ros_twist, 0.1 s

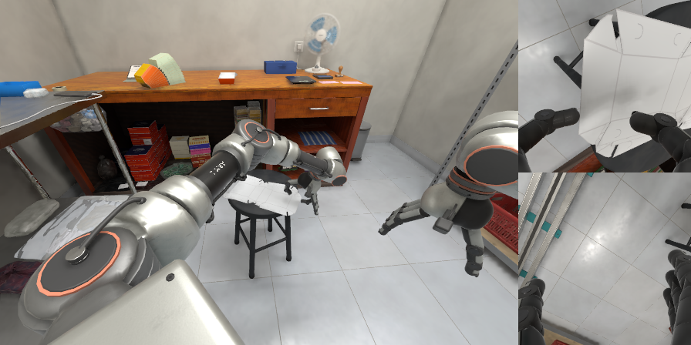R 544 13 731, 0 0 -100, 0 100 0, 126, tips 0 -75 145, 23 74 147, 0 74 147, -23 74 147. L 676 426 511, -18 38 -91, -39 82 42, 48, tips 0 34 129, 23 -103 129, 0 -32 131, -23 -100 131. Base. Camera 111 64 1090, 57 59 -56, 72 -69 0

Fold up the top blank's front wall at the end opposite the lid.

right_twist: {linear: {x: 0.000, y: 0.000, z: 0.000}, angular: {x: 0.00, y: 0.00, z: 0.00}}
right_gripper: {position: 0.126}
right_thumb: {thumb_x: 0.000, thumb_y: 0.000, thumb_z: 0.000}
right_index: {index_x: 0.000, index_y: 0.000, index_z: 0.000}
right_middle: {middle_x: 0.000, middle_y: 0.000, middle_z: 0.000}
right_ring: {ring_x: 0.000, ring_y: 0.000, ring_z: 0.000}
left_twist: {linear: {x: 0.000, y: 0.000, z: 0.000}, angular: {x: 0.00, y: 0.00, z: 0.00}}
left_gripper: {position: 0.048}
left_thumb: {thumb_x: 0.000, thumb_y: 0.000, thumb_z: 0.000}
left_index: {index_x: 0.000, index_y: 0.000, index_z: 0.000}
left_middle: {middle_x: 0.000, middle_y: 0.000, middle_z: 0.000}
left_ring: {ring_x: 0.000, ring_y: 0.000, ring_z: 0.000}
cmd_vel: {linear: {x: 0.000, y: 0.000}, angular: {z: 0.00}}
